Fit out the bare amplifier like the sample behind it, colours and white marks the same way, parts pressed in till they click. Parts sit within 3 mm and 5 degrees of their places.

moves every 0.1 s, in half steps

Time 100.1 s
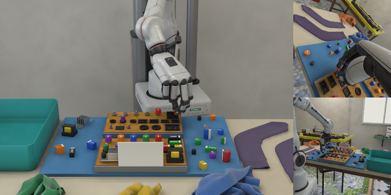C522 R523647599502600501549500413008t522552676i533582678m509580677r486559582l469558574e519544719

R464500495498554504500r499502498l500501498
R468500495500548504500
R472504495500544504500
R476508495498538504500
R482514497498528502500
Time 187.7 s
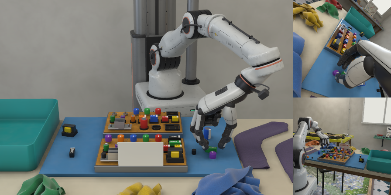C522 R548655544499600502401499512026t521543676i534590678m509590678r486557593l470556584e545583641

hold
R498498500498500498500
R498498502
hold
hold
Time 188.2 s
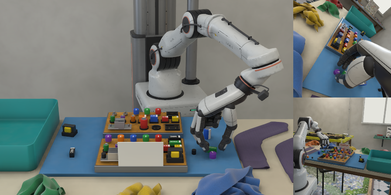C522 R548656544500600501401500512026t521543676i534590678m509590678r486557593l470556584e545583642

R498510500498498500500
R500522500
R500524502500498500500
R498516502
R498506502
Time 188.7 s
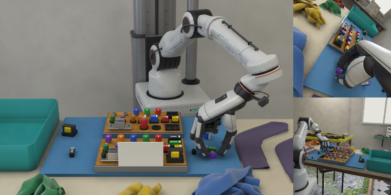C522 R548661544500600500401500510026t521543676i534590678m509590678r486557593l470556584e545583642

hold
hold
R498500500t500504500i500496500m500496500
R498502500m500495500
R498502502t500504500i500496500
Rt500504500i500495500m500495500
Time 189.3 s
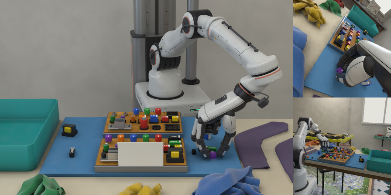C522 R548662544500600500401500510018t521547676i534586678m509585678r486557593l470556584e545583641

Rt500504500m500495500
Rt500504500i500495500m500495500
Rt500499500i500495500m500501500
R498494502t500502499i500499500m500498499
R496472504500498500500t501513496i499496498m499494497r500500498l500500499
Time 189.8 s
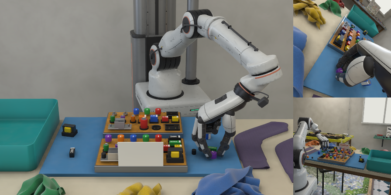C522 R548661544500600500401500510014t521547677i534582678m509583678r486557593l470556584e545583642

R492444506500492500500t502523493i498493497m499489496r500500496l500500496
R479432519500480498500t502523493i498491497m499489496r500500496l501500496
R465438531500466500500t502523492i498489496m500488495r500500496l501501496
R455448538500456500500t502524491i497487495m500487493r500500496l501501496
R449466542500452500500t502527490i497486495m499485493r500500496
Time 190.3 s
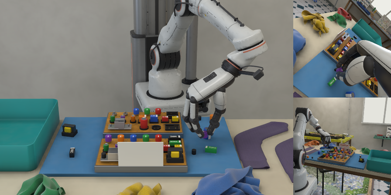C522 R540645551500600500402500481010t522551676i534581678m509582678r486557587l470557578e538565655

R445482546500450500500i497486495r500501496l500501497
R444490550498444500500r499501496l500501497
R440494554498440500500r499501496l500501497
R438496556500442500500
R438498554500440500500t502528489r500502497l500501498
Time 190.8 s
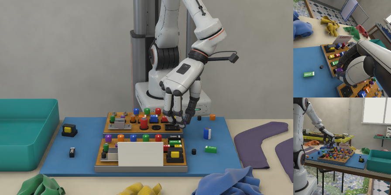C522 R524644564500600501427501432009t522551676i534581678m508581678r486558582l470558574e524548683

R438498552498440500500
R444498550498446500500
R447498546498450500500t502527490r499502499l500501499
R453498540500456500500
R459498533500462500500
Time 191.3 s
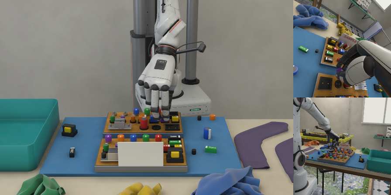C522 R510644576500600501468501405009t522551676i534581678m508582678r485560580l469560572e518544705

R465498529500468498500
R467498527500470498500
R469498525500472500500
R469498525500470500500
R469500525500470500500
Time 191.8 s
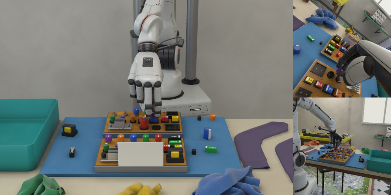C522 R502644584500600500497500400009t522551676i534581678m508582678r485560580l469560572e518544712

R467500527500470500500
R465500529500468498500
R463498531500464498500
R461500533502460500500
R457500537502456500500
